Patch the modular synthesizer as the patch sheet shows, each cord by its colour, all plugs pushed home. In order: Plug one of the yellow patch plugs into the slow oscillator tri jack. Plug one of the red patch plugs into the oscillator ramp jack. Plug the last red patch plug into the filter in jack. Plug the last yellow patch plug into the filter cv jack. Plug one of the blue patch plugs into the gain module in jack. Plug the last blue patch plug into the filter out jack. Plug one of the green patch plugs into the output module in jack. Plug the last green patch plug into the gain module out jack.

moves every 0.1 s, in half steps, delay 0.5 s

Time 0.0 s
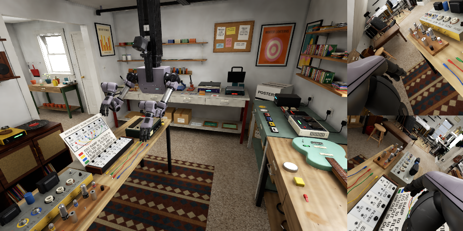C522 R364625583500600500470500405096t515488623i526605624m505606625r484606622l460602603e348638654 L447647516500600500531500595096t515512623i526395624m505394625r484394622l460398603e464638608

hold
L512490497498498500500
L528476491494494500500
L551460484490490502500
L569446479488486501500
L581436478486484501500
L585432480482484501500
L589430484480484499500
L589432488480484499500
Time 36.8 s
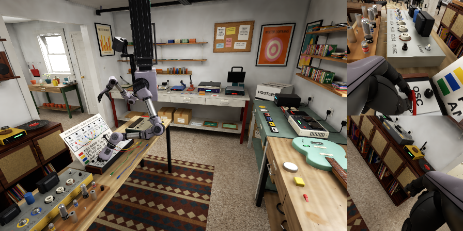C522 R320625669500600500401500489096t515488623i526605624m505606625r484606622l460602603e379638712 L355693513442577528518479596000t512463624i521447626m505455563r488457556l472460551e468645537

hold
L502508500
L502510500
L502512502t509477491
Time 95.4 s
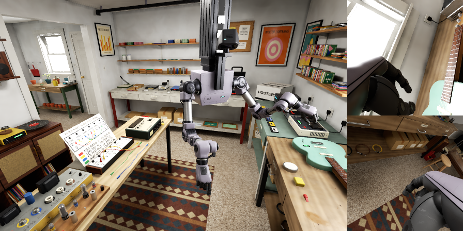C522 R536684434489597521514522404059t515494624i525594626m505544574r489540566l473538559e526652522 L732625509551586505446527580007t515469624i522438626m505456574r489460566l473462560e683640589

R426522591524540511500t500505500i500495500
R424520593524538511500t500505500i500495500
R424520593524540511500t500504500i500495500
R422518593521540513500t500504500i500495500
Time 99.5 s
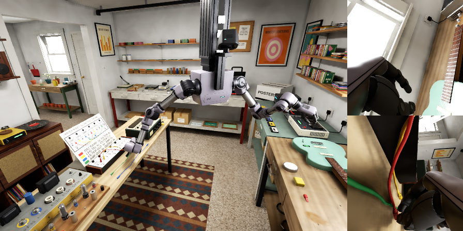C522 R413708581549562562437476574000t515538625i521555625m505544575r489540566l473538559e456623562 L732625509551586506446527580007t515469624i522438626m505456574r489460566l473462560e683640589

R512502497i500498500
R514500495
R514500497
R512502497i500497499
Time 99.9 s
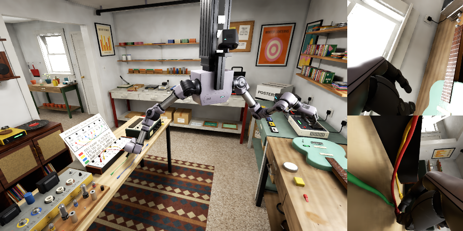C522 R413708581548562562436476573000t515538625i521556626m505544575r489540566l473538559e457624561 L732626509551586505446527580007t515469624i522438626m505456574r489460566l473462560e683640589

R508502498
R504500500
R502496500
R502490500
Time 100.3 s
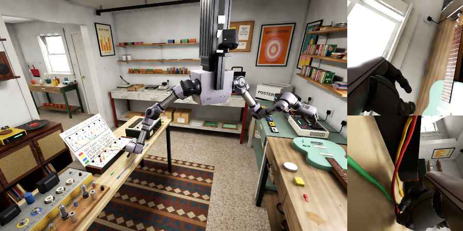C522 R416708580548562562436476573000t515538625i521556626m505544575r489540566l473538559e456623563 L732626509551586506446527580007t515469624i522438626m505456574r489460566l473462560e683640589

R500486500
R498484500i500501500
hold
hold
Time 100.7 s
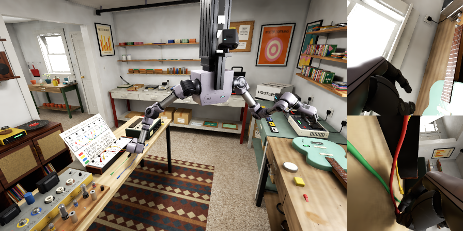C522 R417708580548562562436476573000t515538625i521556626m505544575r489540566l473538559e455622564 L732626509551586506446527580007t515469624i522438626m505456574r489460566l473462560e683640589

hold
hold
hold
R502500498502500502500t500496500i500504500
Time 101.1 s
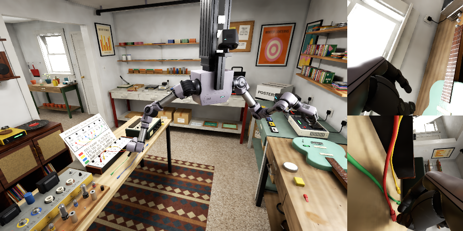C522 R417706580548562562436476573000t515538625i521554625m505544575r489540566l473538559e452618565 L732625509551586505446527580007t515469624i522438626m505456574r489460566l473462560e683640589

R504502496504500504500t500493500i501507500
R504502496504500506500t500492500i501508500
R504502498504500506500
R504502498504500504500
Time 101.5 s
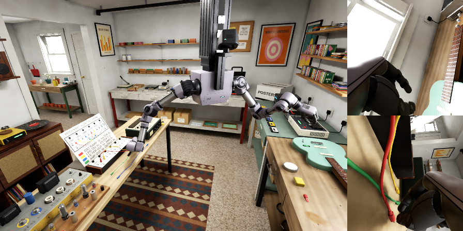C522 R417705580548562562436476573000t515538625i521555625m505544575r489540566l473538559e452617565 L732625509551586506446527580007t515469624i522438626m505456574r489460566l473462560e683640589

R504506498504500502500
R500516498502500502500
R500526500
R502520500
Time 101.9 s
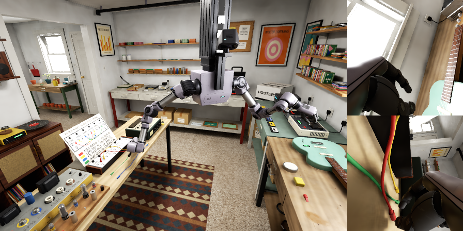C522 R418706579546562564437472573007t515531625i522562625m505544575r489540566l473538559e453619565 L732625509551586506446527580007t515469624i522438626m505456574r489460566l473462560e683640589

hold
hold
Rt504500501i500499500
Rt503504500i499496500
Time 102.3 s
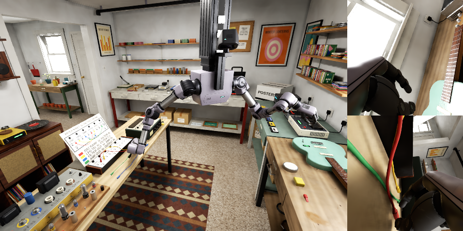C522 R418708579545562565438469572009t515530625i522564625m505544575r489540566l473538559e456623564 L732625509551586506446527580007t515469624i522438626m505456574r489460566l473462560e683640589

hold
Rt503504500i499496500
Rt503503500i499495500
Rt503503501
Rt503503501i500495500
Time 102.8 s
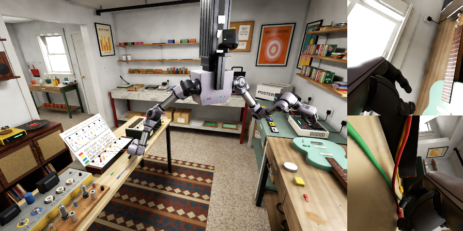C522 R418709578545561565438470572006t512532624i522563625m505544575r489540566l473538559e458626562 L732626509551586505446527580007t515469624i522438626m505456574r489460566l473462560e683640589

Rt503504501i500499500
Rt503503499i500496499m500500499r500500499
Rt503506497i499492497m500500497r500500497l500500498
hold
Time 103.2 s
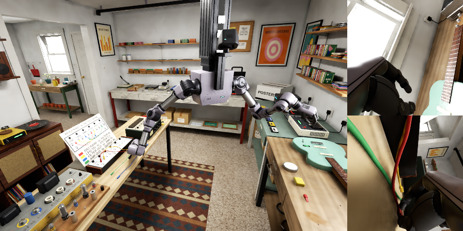C522 R418709578545561565438470572000t512536624i521558626m505544575r489540566l473538559e458626562 L732626509551586505446527580007t515469624i522438626m505456574r489460566l473462560e683640589

Rt503508498i499490497m500500497r500500497l500500497
Ri499491497m500500497r500500497
Rm500500497r500500497l500500498
Rm500500497r500500497l500500498
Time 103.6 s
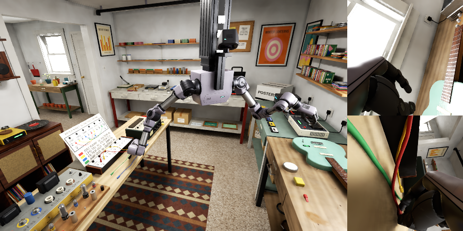C522 R418709578545561565438469572000t512537625i521557626m505544574r489540566l473538559e458626562 L732625509551586505446527580007t515469624i522438626m505456574r489460566l473462560e683640589

R500500502500500500500
R492482502502496504500m500500497r500501498l500501498
R480462503504490508500
R456454506507480514500i499493498m500501497
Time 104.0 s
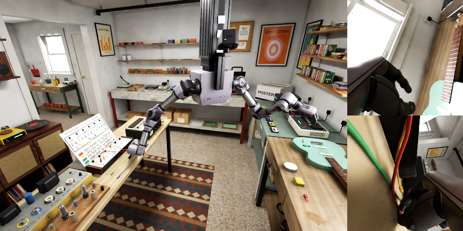C522 R418709579545561565438469572000t513538624i521555626m505544570r489540562l473538556e458626562 L732626509551586505446527580007t515469624i522438626m505456574r489460566l473462560e683640589

R438454507511472521500t502507498r500501499l500501499
R430454507515468525500t502505498i500495498m500500501r500501500l500501500
R432460507513468525500r500500501l500500501
R446480510509474520500m500499502
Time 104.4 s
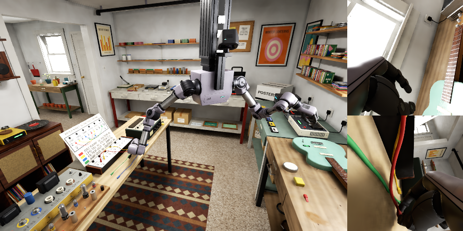C522 R417707579542562567437467570000t513537624i521555626m505544567r488541559l473538554e457624563 L732625509551586505446527580007t515469624i522438626m505456574r489460566l473462560e683640589

R462498508507484512500t502507498i500494498
R480504503504492506500
Rt502508498i499493498
Rt502507499m500501499r500500499l500500499
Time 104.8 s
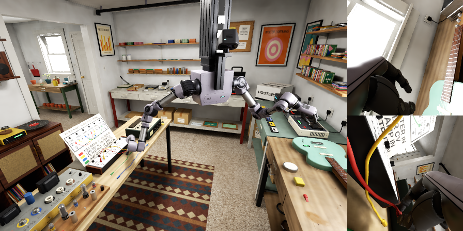C522 R402697581517560578430451552000t513537624i521555626m505544566r488542558l472539553e453617566 L732625509551586505446527580007t515469624i522438626m505456574r489460566l473462560e683640589

Rt502505499i500495498r500501500
Rm500500501r500500501l500500501
Rt502506498
hold
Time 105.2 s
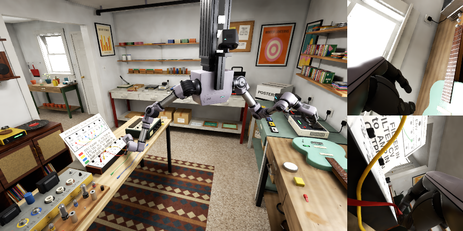C522 R394695582504558582430443543000t513537624i521555626m505544567r488541559l473539554e455621567 L732625509551586505446527580007t515469624i522438626m505456574r489460566l473462560e683640589

hold
R496510502
R494518502500498500500
R498518502
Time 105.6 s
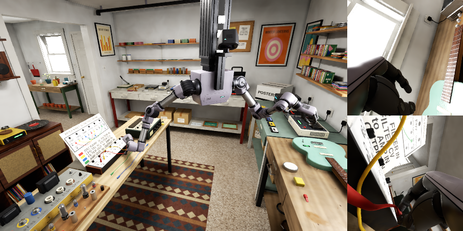C522 R394695582503558582430443543000t513537624i521555626m505544567r488542560l473539554e455621567 L732625509551586505446527580007t515469624i522438626m505456574r489460566l473462560e683640589

R498510502
R500508500500500500500t503504499m500500501
Rt503503500r500500501
Rt504502500l500500501
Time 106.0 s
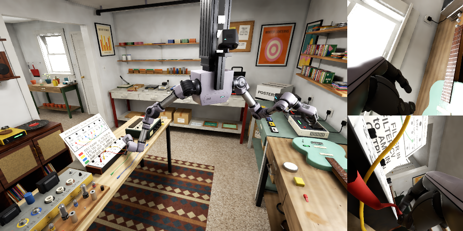C522 R394697582503558582430443543000t513537624i521555626m505544568r488541560l473539555e456622567 L732626509551586506446527580007t515469624i522438626m505456574r489460566l473462560e683640589

Rm500500501
Ri500495499
R502502500t503505499i499493498m500500501r500499501
R504488494498496504500t503510497i499488496
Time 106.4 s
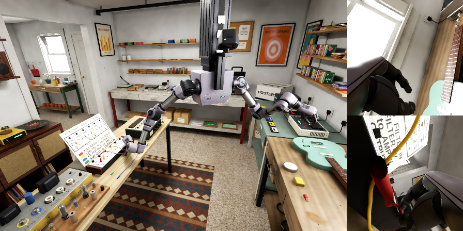C522 R393698582503557582430443542000t511539624i521556626m505544568r488541560l473539555e459626565 L732626509551586506446527580007t515469624i522438626m505456574r489460566l473462560e683640589

R505474486494492510500t504515495i499483493m500500498r500500498l500500498
R495470476487484519500t504517494i499483492m500500497
R484474463481476527500i499484493m500500497
R472480461479474529500m500500497r500501497l500501498
